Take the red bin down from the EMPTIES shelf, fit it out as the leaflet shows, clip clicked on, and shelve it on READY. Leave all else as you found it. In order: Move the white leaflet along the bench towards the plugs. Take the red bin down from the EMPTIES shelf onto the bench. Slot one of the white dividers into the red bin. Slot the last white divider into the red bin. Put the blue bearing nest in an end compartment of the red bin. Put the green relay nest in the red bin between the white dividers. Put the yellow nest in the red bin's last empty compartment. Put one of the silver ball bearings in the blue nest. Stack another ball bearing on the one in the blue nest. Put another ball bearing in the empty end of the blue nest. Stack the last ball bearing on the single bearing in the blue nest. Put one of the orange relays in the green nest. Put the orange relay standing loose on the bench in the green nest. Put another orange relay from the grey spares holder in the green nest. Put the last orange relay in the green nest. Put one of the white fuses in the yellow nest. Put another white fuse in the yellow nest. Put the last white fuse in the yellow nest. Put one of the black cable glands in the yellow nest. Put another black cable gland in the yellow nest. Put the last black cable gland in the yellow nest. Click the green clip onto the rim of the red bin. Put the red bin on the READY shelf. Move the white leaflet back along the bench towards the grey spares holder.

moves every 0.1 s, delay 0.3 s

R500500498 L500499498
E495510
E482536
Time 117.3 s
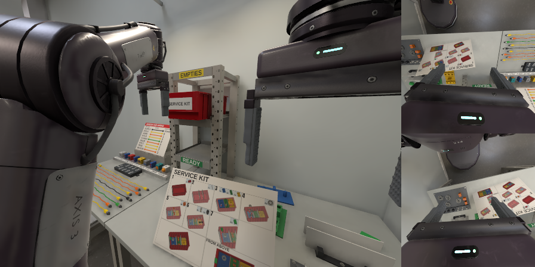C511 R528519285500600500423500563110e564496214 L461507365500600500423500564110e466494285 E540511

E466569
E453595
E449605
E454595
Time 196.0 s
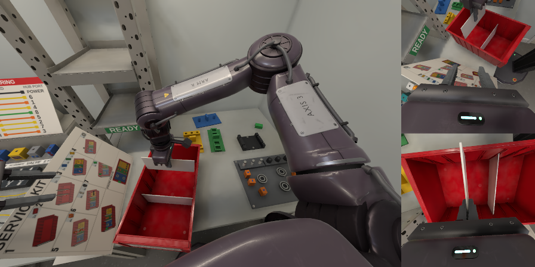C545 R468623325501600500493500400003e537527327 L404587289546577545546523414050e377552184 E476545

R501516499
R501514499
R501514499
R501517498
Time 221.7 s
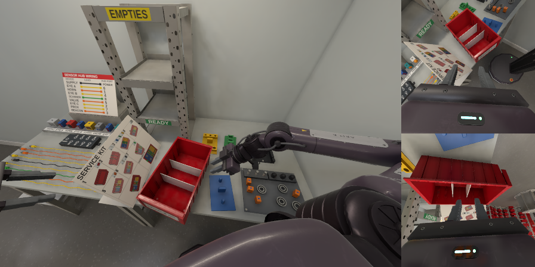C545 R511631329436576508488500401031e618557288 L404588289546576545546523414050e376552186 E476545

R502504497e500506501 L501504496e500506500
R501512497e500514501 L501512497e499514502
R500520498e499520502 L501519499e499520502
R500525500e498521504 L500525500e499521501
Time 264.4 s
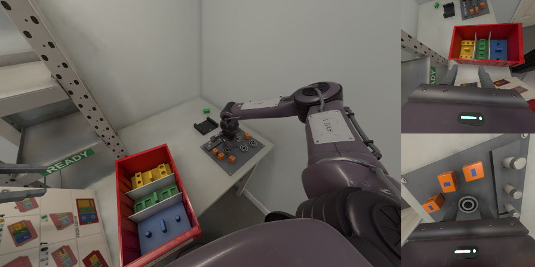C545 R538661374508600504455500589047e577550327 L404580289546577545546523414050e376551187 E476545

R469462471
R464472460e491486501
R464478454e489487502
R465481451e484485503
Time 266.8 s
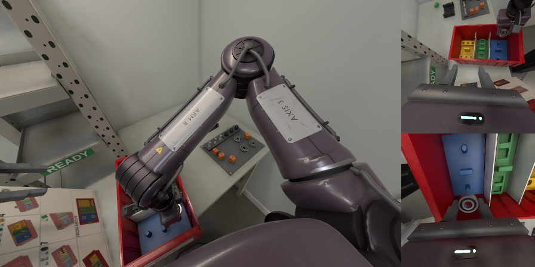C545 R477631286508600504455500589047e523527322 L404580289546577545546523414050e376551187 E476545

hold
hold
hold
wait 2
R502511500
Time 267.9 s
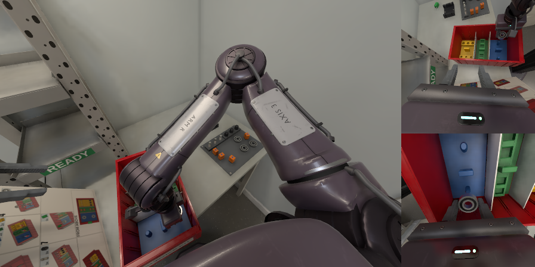C545 R477638286508600504455500589047e521530323 L404580289546577545546523414050e376551187 E476545

R502520499
R502515499
R501512500
R501512499
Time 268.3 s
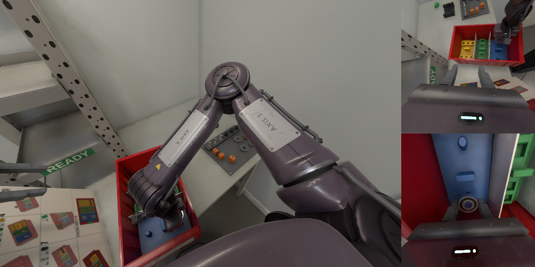C545 R478650286508600504455500589047e517538323 L404580289546577545546523414050e376551187 E476545

R501513500
R501512499
R502507499
hold
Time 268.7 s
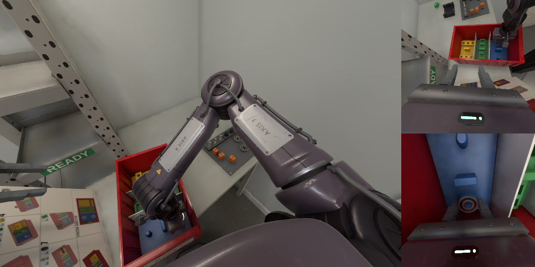C545 R477656286508600504455500589047e515542323 L404580289546577545546523414050e376551187 E476545

hold
R501500500500500500511
hold
hold
hold
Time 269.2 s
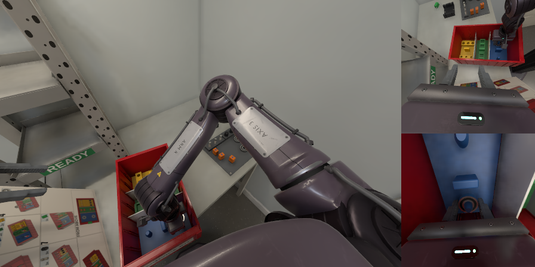C545 R478659286508600504455500589047e514545323 L404580289546577545546523414050e376551187 E476545

R501495499
R501476499
R501456500
R502447500e516464499
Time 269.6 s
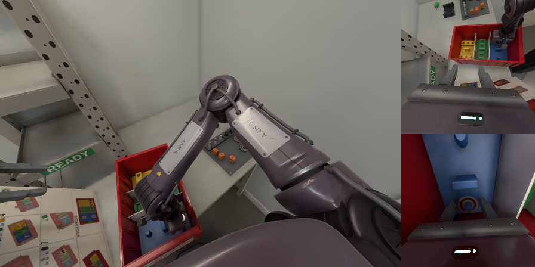C545 R478659286508600504455500589058e514545323 L404580289546577545546523414050e376551187 E476545

R502446503500501500500e519464498
R503450518500502500500e528468500
R506455534500503500500
R518466544500503500500
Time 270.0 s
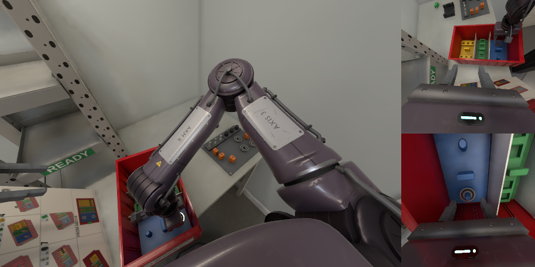C545 R478643286508600504455499589058e519534323 L404580289546577545546523414050e376551187 E476545

R530476548500503500500
R538485547500503499500
R541491545500504499500
R543496544500504500500
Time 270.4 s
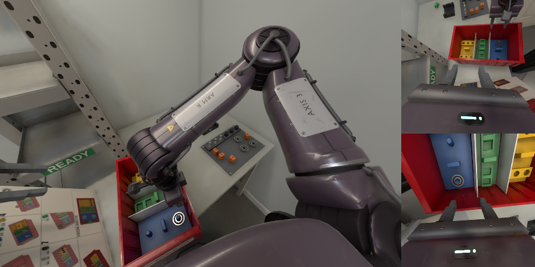C545 R481624299507600504459499591058e536522325 L404580289546576545546523414050e377551188 E476545

R545500544500503500500e547503494
R546502543500503500500
R546504541500504500500
R547506541501504499500
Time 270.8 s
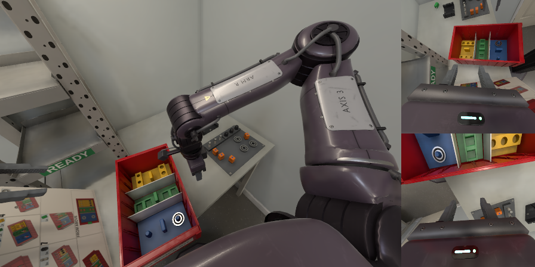C545 R498620320508600503464500593058e560522325 L404580289546577545546523414050e376551187 E476545

R548508541501503499500
R547509540500503500500e525510491
R548510539500503500500e521509491
R547512538501503499500
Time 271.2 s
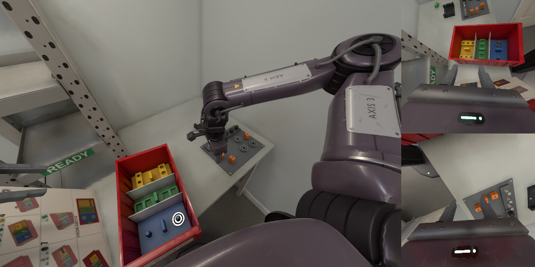C545 R518622339508600503469500595058e579526321 L404580289546577545546523414050e376552187 E476545

R547514538501503499500
R546516537501504500500e509518500
R545518536501504500500e507521502
R540520530500503500500e502518504
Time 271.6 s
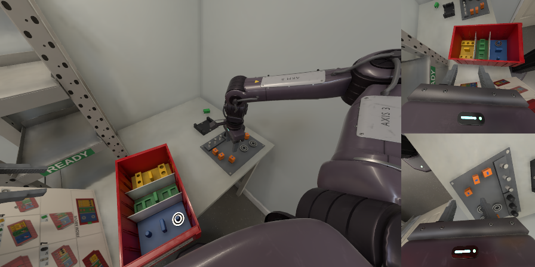C545 R538626357508600502473500596058e590530316 L404580289546577545546523414050e376551187 E476545

R531519524501502499500e497514506
R520516515501502499500e496513506
R510511508e498512504
R504506503501501500500e497505503
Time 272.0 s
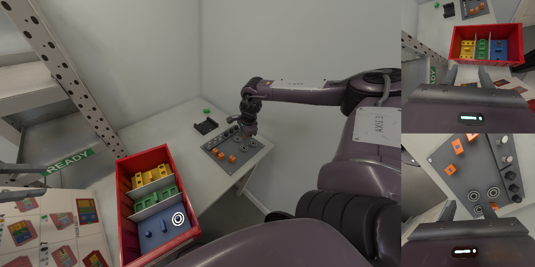C545 R558635372508600501478501598058e593539316 L404580289546577545546523414050e376551187 E476545

R502503501e497500502
Re498502502
hold
hold
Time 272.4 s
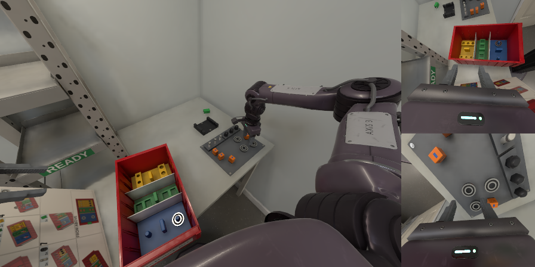C545 R564641377509600501480500598058e593543317 L404580289546577545546523414050e376551187 E476545

hold
hold
hold
R499499498
R498499498
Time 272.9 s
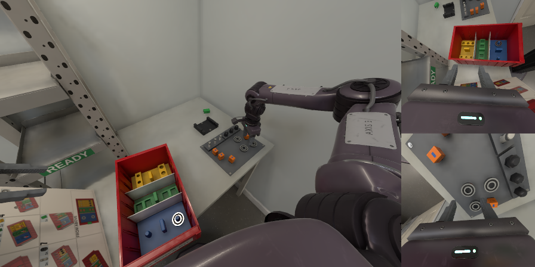C545 R564641378509600502480500598058e593543317 L404580289546577545546523414050e376551187 E476545

hold
hold
hold
R501516499
R501531499e492515508
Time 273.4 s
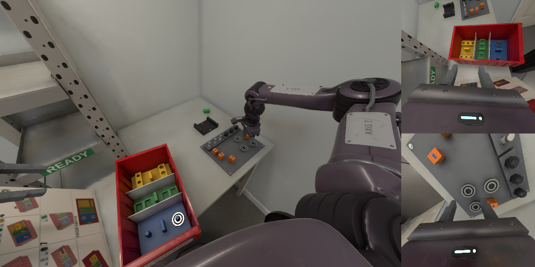C545 R564641377509600502480500598058e593543318 L404580289546577545546523414050e376551187 E476545

R501533500e493517507
R501528500e493515506
R500522499e494514505
R500517498500500500460e496513504
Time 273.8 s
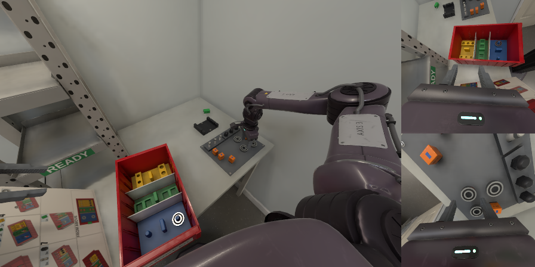C545 R564650378509600502481500598058e592546319 L404580289546577545546523414050e376552187 E476545

R500512498500500500460e495508504
R501507499500500500460
hold
R500500499500500500460
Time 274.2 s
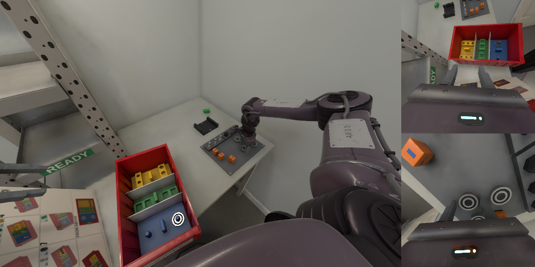C545 R564660377509600501481501598058e590552321 L404580289546577545546523414050e376551187 E476545

R500499499501500500490
R500499499501500500490
R500499499500500500490
hold
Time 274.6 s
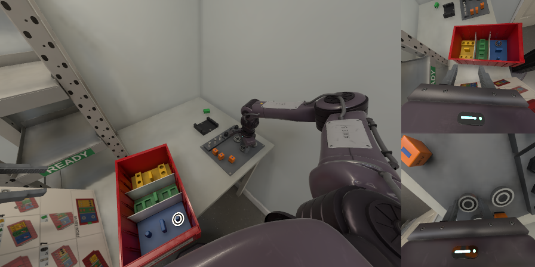C545 R564661378509600501481500598046e589553321 L404580289546577545546523414050e376551187 E476545

hold
hold
hold
R496476495500499501500
R489455490
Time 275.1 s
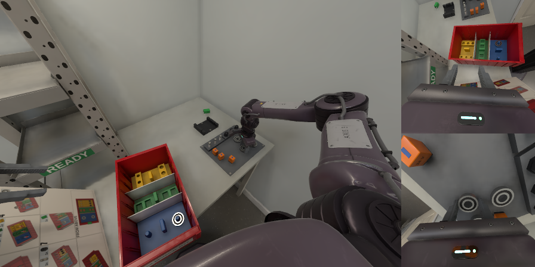C545 R564661378509600501480500598046e589553321 L404580289546577545546523414050e376551187 E476545

R477453479500498500500
R466462468500496499500
R459469463500496499500
R456474462499497500500e493490504
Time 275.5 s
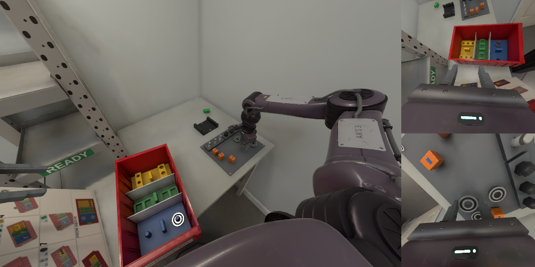C545 R560649375508600502479500598046e593550318 L404580289546577545546523414050e376551186 E476545

R456478461499497500500e488487507
R456480460500497500500e482481509
R456482459500497500500e475476511
R456483458499497500500e471476512
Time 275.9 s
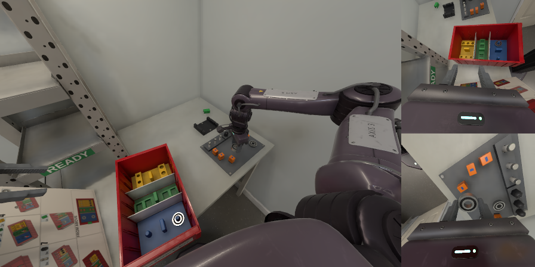C545 R542636359508600502474500597046e594546317 L404580289546577545546523414050e376552187 E476545

R456484458499497500500e468474511
R456485458500497500500e462474510
R456487457500497501500e457475508
R456488456499497501500e455479507
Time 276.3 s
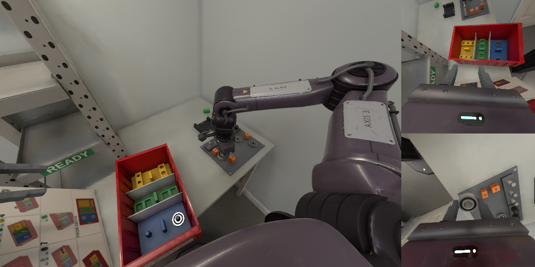C545 R522628341509600503469500595046e585536321 L404580289546577545546523414050e376551187 E476545

R457489456499497500500e452485506
R458491455500496500500e449485502
R459493454500496501500e447483496
R459495453499497501500e447488494
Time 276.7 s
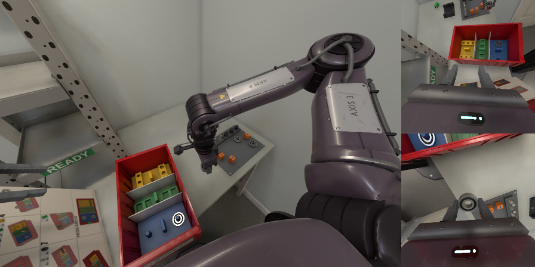C545 R503623322509600503465500594046e567525325 L404580289546577545546523414050e376551187 E476545

R463500450499496501500
R469505451500496501500
R481514459500497501500
R493521470499498500500
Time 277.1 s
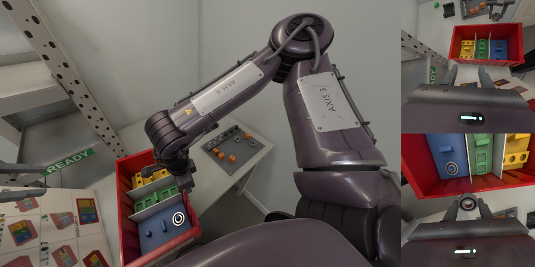C545 R485621302509600504460500592046e544519324 L404580289546577545546523414050e376551187 E476545

R500519484
R502513496
R502507500
hold
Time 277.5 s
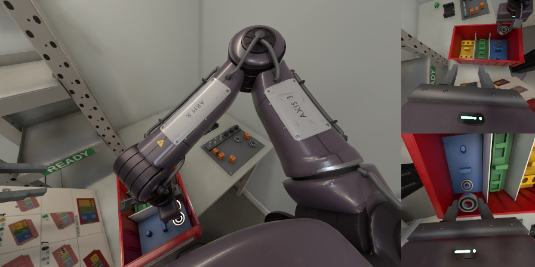C545 R478628286509600503456501590046e526523322 L404580289546577545546523414050e377551188 E476545

R501500499
hold
hold
hold
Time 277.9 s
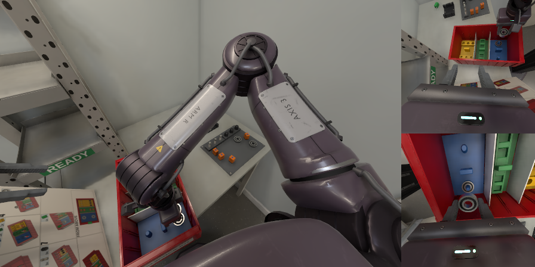C545 R477630286508600503456501590046e523525322 L404580289546577545546523414050e376551187 E476545

hold
hold
R502499500
R503500500
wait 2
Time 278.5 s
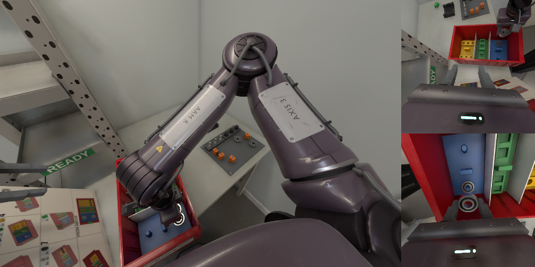C545 R478631286508600503456501590046e523525322 L404580289546577545546523414050e376551187 E476545

hold
R501512499
R500526499
R500531500
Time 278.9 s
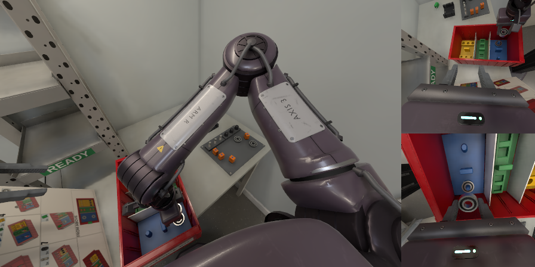C545 R478631286508600503456501590046e524525322 L404580289546577545546523414050e376551187 E476545

R501530500
R502525499e489514499
R502519499
R501515500
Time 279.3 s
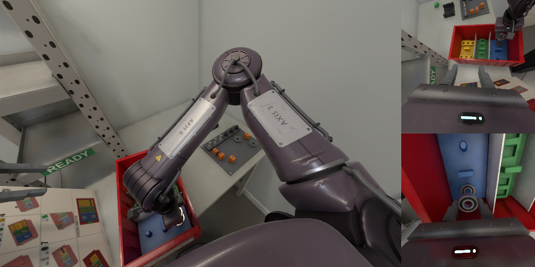C545 R478642286509600503456501590046e520531323 L404580289546577545546523414050e376551187 E476545

R501514499
R501514500
R502513500
R501508500
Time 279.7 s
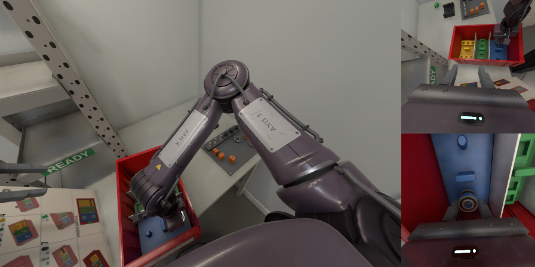C545 R478651286508600503456501590046e516537323 L404580289546577545546523414050e376551187 E476545

R501502499
hold
hold
R501499500501500500511
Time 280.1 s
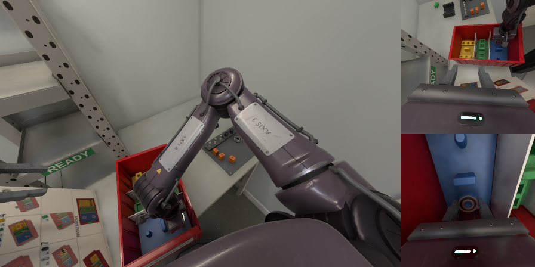C545 R478656286508600503456501590046e515541323 L404580289546577545546523414050e376551187 E476545

hold
hold
hold
hold
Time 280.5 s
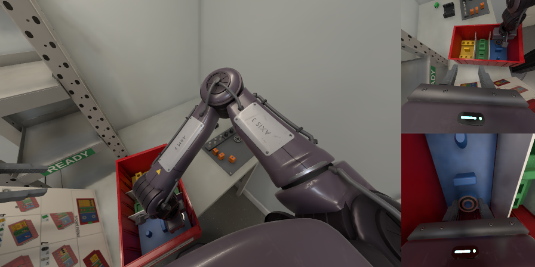C545 R478656286508600504456500590046e514541323 L404580289546577545546523414050e376551187 E476545

hold
R502496499
R502478499
R501458500
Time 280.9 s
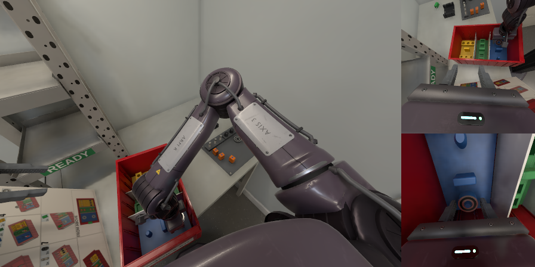C545 R478656286508600504456500590057e514541323 L404580289546577545546523414050e376551187 E476545

R500450503
R500450509
R503454523
R507460537499501500500
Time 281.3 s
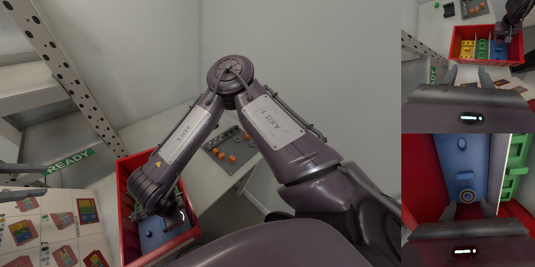C545 R478643286508600504456500590057e518534323 L404580289546577545546523414050e376551187 E476545

R515470545500506501500e544481502
R524479549501513501500e546488503
R531486549501521501500e548497504
R534491547501528502500e547503503
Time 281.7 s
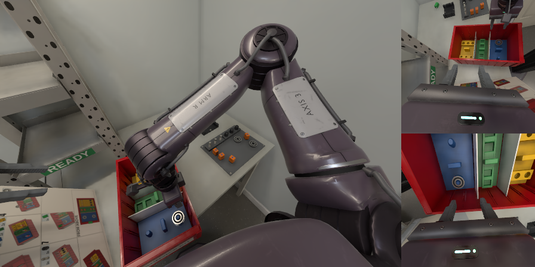C545 R479624299507600504458500591057e532522324 L404580289546576545546523414050e376551187 E476545

R535495546501531502500e545507501
R536497546502533502500e542509499
R536500545502535502500e538511497
R536501544501536502500e534512496
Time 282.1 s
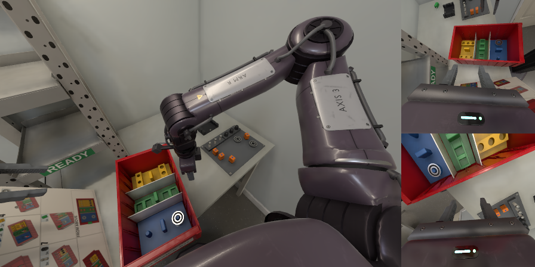C545 R492619320506600502492498600057e553520325 L404580289546577545546523414050e376552187 E476545

R536503542501536502500e529513496
R536504541501536502500e525512496
R535505539501536502500
R534505537500536502500
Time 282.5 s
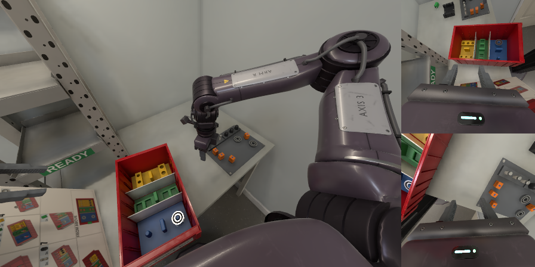C545 R507619340503600501545498589057e571524323 L404580289546577545546523414050e376551187 E476545

R533507536500536502500
R533507536500536501500
R532508534499535501500
R531509533499535501500e501508502
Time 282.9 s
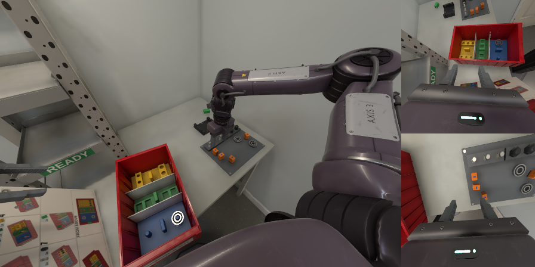C545 R522621358500600499586500552057e582530321 L404580289546577545546523414050e376551187 E476545

R530510532499536501500e498507503
R530510531499536501500
R529511530499536501500
R527512528499535501500
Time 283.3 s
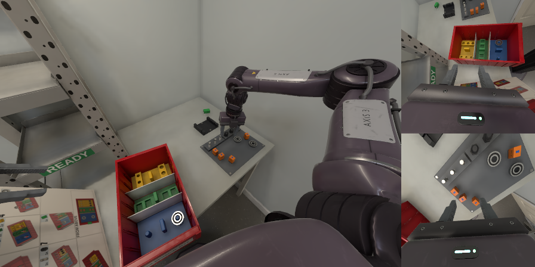C545 R536626374498600498600502499057e585535321 L404580289546577545546523414050e376551187 E476545

R526515526498535501500
R524516524498535500500
R519516519498531500500
R513515513498526500500
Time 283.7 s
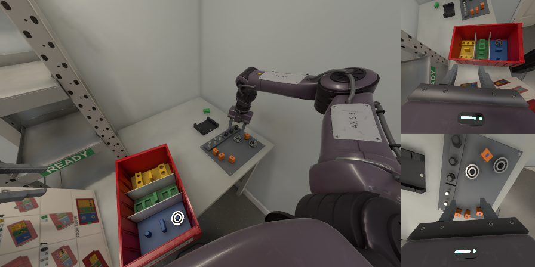C545 R549631387494600497584503446057e583540323 L404580289546577545546523414050e376551187 E476545

R508511507499518500500
R505507503500511500500
R502504501500506500500
hold
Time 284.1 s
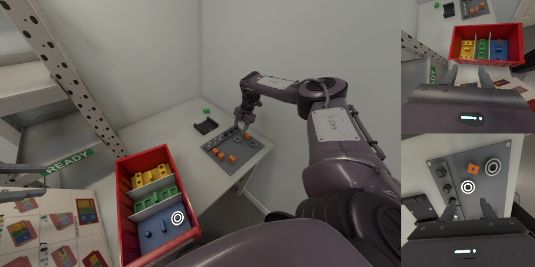C545 R556639395493600496552500414057e577547327 L404580289546577545546523414050e376551186 E476545

R500500499
hold
hold
hold
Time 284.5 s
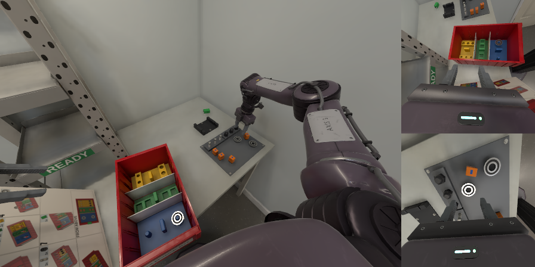C545 R557640396492600496545500411057e575549328 L404580289546577545546523414050e376551186 E476545

hold
hold
R499498497
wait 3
R502512499500501500500
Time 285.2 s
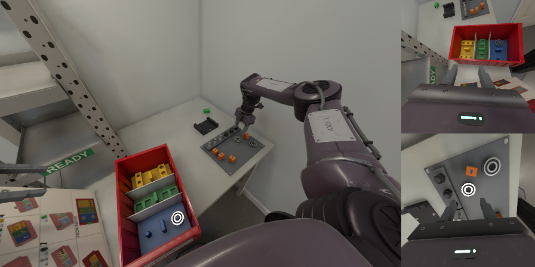C545 R557640396492600496545500411057e576549328 L404580289546577545546523414050e376551186 E476545

R503525499
R503528498
R502525499
R501521498
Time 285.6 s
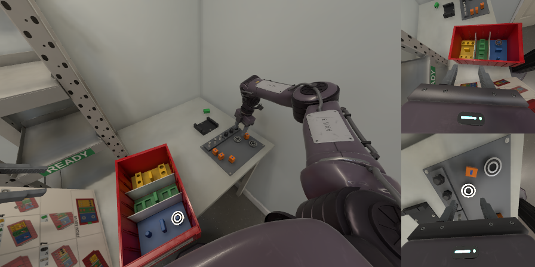C545 R557644396492600496544500410057e575550328 L404580289546577545546523414050e376551187 E476545

R500518498
R500515498
R500513498500501500460
R500510499500501500460
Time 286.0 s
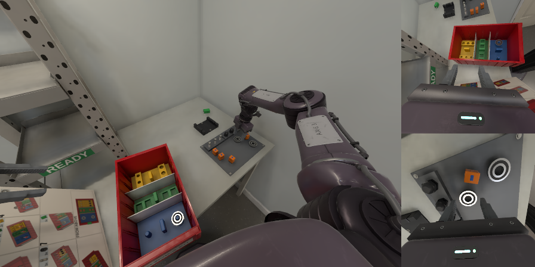C545 R558655396492600496544500410057e573557329 L404580289546577545546523414050e376551186 E476545

R501505499501500500460
R501502498
hold
R500499498500500500460
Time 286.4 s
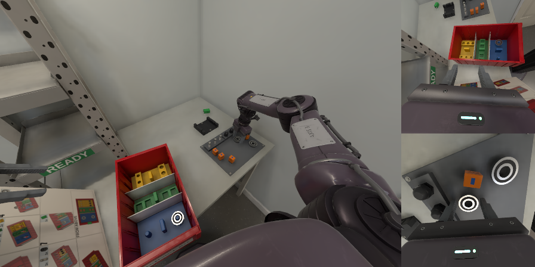C545 R558661396492600496544500410057e570561329 L404580289546577545546523414050e376551186 E476545

R500499498500500500490
R500499498500500500490
R500499499500500500490
hold
hold
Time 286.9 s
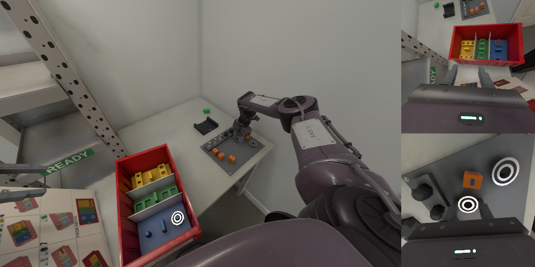C545 R558661396492600497544500410047e571561329 L404580289546577545546523414050e376551186 E476545

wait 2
R498477495e508484499
R494455490e519469495
R486450480
R477457470
